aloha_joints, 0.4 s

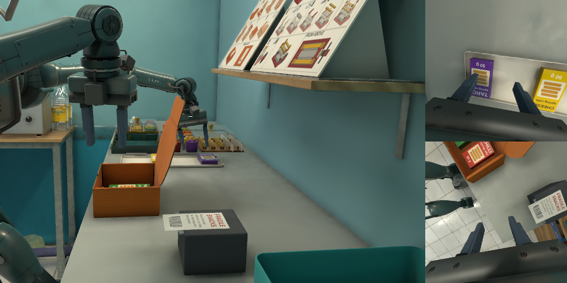R joints 92 48 -71 101 -79 104 -33, 449 -200 213, 0 14 -99, 100 -2 -1, 50. L joints 102 64 -112 76 -86 71 -71, 533 474 73, 18 4 -98, -98 -13 -18, 72. Torso joints 323. Base. Camera 706 -924 361, -8 98 -19, 100 9 4
[1.787, 1.115, -1.956, 1.324, -1.504, 1.244, -1.242, 0.66, 1.609, 0.837, -1.231, 1.765, -1.381, 1.811, -0.578, 0.46, 0.323, 0.000, 0.000, 0.000]

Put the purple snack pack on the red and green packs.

[1.705, 0.991, -1.926, 1.020, -1.434, 1.209, -1.308, 0.66, 1.609, 0.837, -1.230, 1.766, -1.380, 1.811, -0.578, 0.46, 0.323, 0.000, 0.000, 0.000]
